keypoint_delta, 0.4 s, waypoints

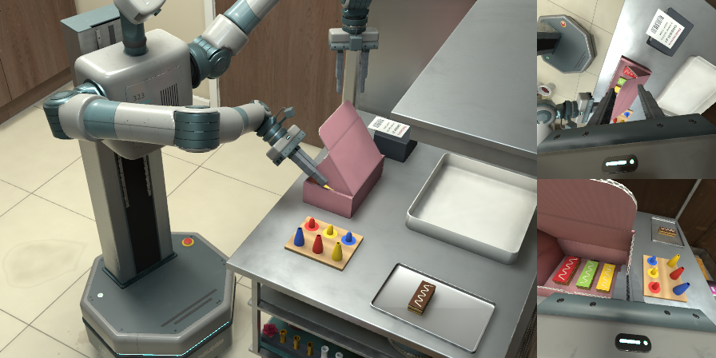R 157 1102 1389, 73 55 -41, -47 -2 -88, 2. L 235 915 1570, 1 99 -15, 100 0 7, 52. Base. Camera 2040, 0 62 78, 100 0 0

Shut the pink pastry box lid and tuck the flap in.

R500501499503499504499499497 L516530398459511511471491577 B500500500
